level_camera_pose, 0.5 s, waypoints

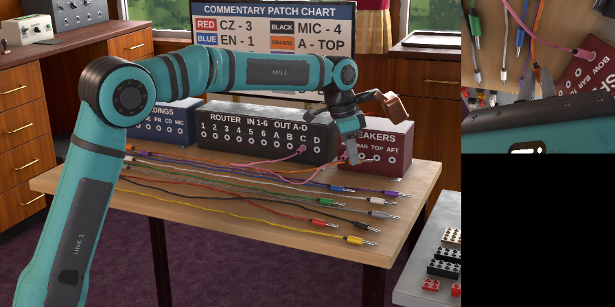R 278 570 1384, 22 98 0, -2 0 100, 13. Camera 648, -2 36 93, 100 5 0
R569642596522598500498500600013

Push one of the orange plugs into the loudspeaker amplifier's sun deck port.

R575641592520597510455500589000
